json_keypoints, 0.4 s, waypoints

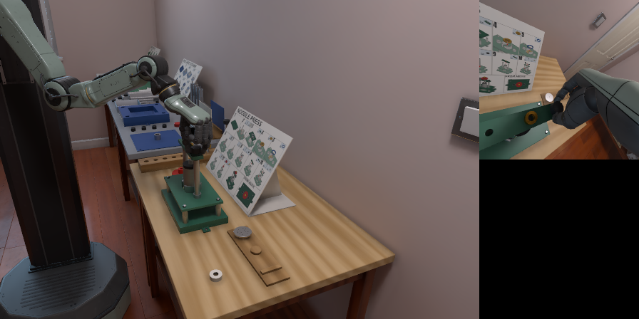R 504 524 1012, 4 -2 -100, 70 72 2, 10, tips 13 36 149, 27 76 151, 8 54 83, -14 51 74. Base. Camera 1431 277 1397, -84 36 -40, 38 93 3
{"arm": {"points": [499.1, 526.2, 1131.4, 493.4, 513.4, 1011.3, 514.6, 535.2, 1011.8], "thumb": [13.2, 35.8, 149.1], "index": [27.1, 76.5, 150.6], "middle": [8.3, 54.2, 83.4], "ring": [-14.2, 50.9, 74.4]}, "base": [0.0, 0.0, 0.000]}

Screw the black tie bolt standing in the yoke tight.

{"arm": {"points": [498.3, 526.2, 1132.0, 491.6, 512.1, 1011.8, 515.2, 536.3, 1012.4], "thumb": [18.7, 31.1, 148.7], "index": [20.4, 80.3, 150.2], "middle": [8.3, 54.2, 83.5], "ring": [-14.2, 50.9, 74.0]}}
